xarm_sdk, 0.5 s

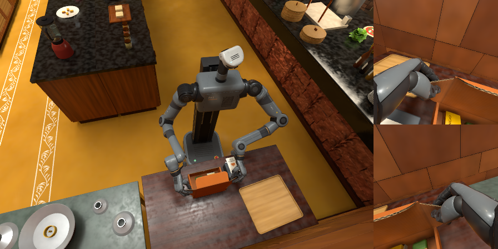R 611 -261 183, 32 68 -66, 91 -41 1, 0, tips 15 40 123, 24 51 124, 6 55 125, -13 41 60. L 579 22 182, 45 -60 -66, -80 -59 -1, 0, tips 15 -40 122, 24 -52 124, 6 -55 125, -13 -40 61. Base. Camera 882 -341 1419, -52 9 -85, 13 99 2
right.set_servo_cartesian([610.6, -260.8, 183.2, 178.7, -48.7, 66.9])
right.set_gripper_position(0)
right.move_thumb(15.4, 39.7, 122.5)
right.move_index(23.9, 51.5, 124.5)
right.move_middle(5.6, 54.8, 124.6)
right.move_ring(-13.3, 40.5, 60.3)
left.set_servo_cartesian([579.2, 22.4, 181.9, -178.9, -48.5, -54.4])
left.set_gripper_position(0)
left.move_thumb(15.4, -39.5, 122.3)
left.move_index(23.9, -51.6, 123.8)
left.move_middle(5.6, -54.6, 124.6)
left.move_ring(-13.3, -40.5, 60.9)
base.move(0.0, 0.0, 0.0)

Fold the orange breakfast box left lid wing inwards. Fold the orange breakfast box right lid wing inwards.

right.set_servo_cartesian([591.0, -241.1, 182.7, 179.5, -49.2, 50.2])
right.move_thumb(21.4, 67.7, 109.5)
right.move_index(22.9, 34.9, 116.7)
right.move_middle(5.6, 38.9, 115.3)
right.move_ring(-13.3, 41.5, 57.3)
left.set_servo_cartesian([562.8, -0.1, 179.2, -179.1, -48.7, -38.2])
left.move_thumb(21.0, -67.3, 109.3)
left.move_index(23.0, -37.9, 117.2)
left.move_middle(5.6, -37.9, 115.3)
left.move_ring(-13.3, -41.7, 56.5)
